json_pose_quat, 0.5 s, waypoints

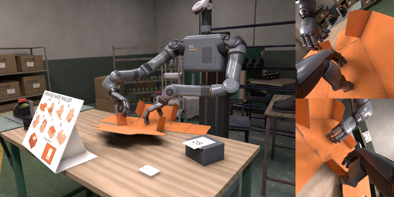R 657 -242 863, 40 17 -90, -26 96 7, 34, tips 17 22 123, 26 72 124, 6 72 125, -15 72 121. L 503 -115 799, 0 -1 -100, -52 85 -1, 63, tips 16 -5 124, 27 -86 125, 6 -85 124, -16 -86 121. Base. Camera 1584 755 1239, -75 -63 -21, -64 77 -4
{"right": {"position": [0.657, -0.242, 0.863], "rotation": [0.212, -0.119, 0.968, 0.060], "gripper": 0.034, "thumb": [0.017, 0.022, 0.123], "index": [0.026, 0.072, 0.124], "middle": [0.006, 0.072, 0.125], "ring": [-0.015, 0.072, 0.121]}, "left": {"position": [0.503, -0.115, 0.799], "rotation": [0.003, 0.270, -0.963, 0.004], "gripper": 0.063, "thumb": [0.016, -0.005, 0.124], "index": [0.027, -0.086, 0.125], "middle": [0.006, -0.085, 0.124], "ring": [-0.016, -0.086, 0.121]}, "base": [0.000, 0.000, 0.000]}

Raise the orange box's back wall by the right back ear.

{"right": {"position": [0.659, -0.241, 0.861], "rotation": [0.210, -0.118, 0.969, 0.061], "gripper": 0.029, "thumb": [0.017, 0.026, 0.123], "index": [0.026, 0.069, 0.124], "middle": [0.006, 0.068, 0.125], "ring": [-0.015, 0.067, 0.121]}, "left": {"position": [0.502, -0.113, 0.785], "rotation": [0.006, 0.270, -0.963, 0.004], "gripper": 0.048, "thumb": [0.017, -0.014, 0.123], "index": [0.027, -0.082, 0.125], "middle": [0.006, -0.083, 0.124]}}
